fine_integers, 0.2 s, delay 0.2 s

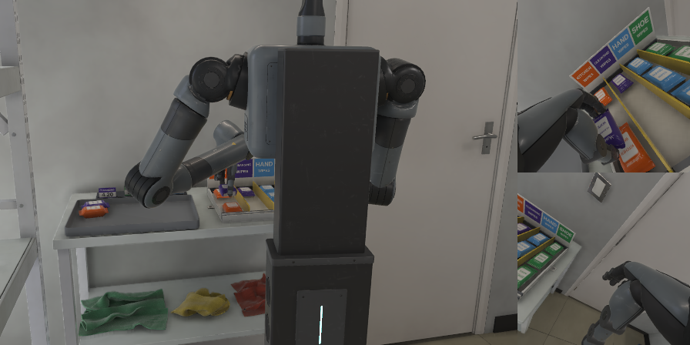R 424 -315 252, 0 0 -100, 100 0 0, 96, tips 17 -13 122, 29 106 123, 6 107 125, -18 107 121. L 458 167 82, 0 -1 -100, -99 -13 1, 58, tips 17 -9 124, 27 -83 125, 6 -83 125, -13 -41 64. Base. Camera -1057 233 511, 97 -10 -24, -10 -99 2
42385,-31531,25204,22212,22210,-11,9600,1685,-1269,12194,2906,10595,12350,560,10699,12461,-1797,10678,12108,45762,16728,8247,23560,-20664,4,5752,1662,-866,12387,2680,-8259,12498,560,-8277,12490,-1320,-4072,6441,0,0,0

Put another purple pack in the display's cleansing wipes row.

42400,-31537,25182,22215,22221,-2,9600,1682,-1267,12194,2905,10594,12350,560,10697,12462,-1797,10676,12109,45235,8347,7830,23583,-20610,-7,5347,1663,-1167,12387,2699,-8156,12495,560,-8131,12469,-1322,-4072,6454,5,4,-1
